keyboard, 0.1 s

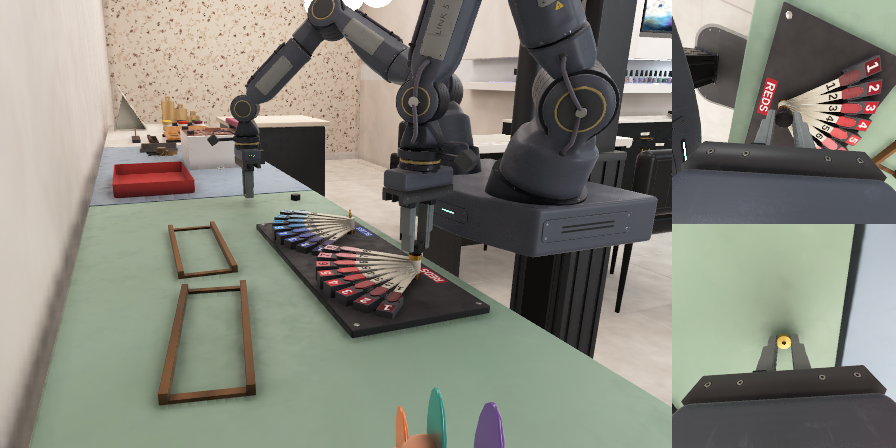R -234 303 1372, 0 100 -1, -37 1 93, 19. L 131 256 800, 0 100 0, -80 0 -60, 24. Base. Camera 330, 0 27 96, 100 -1 0

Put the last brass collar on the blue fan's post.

R> d5 r14 s6 x19 L> x24
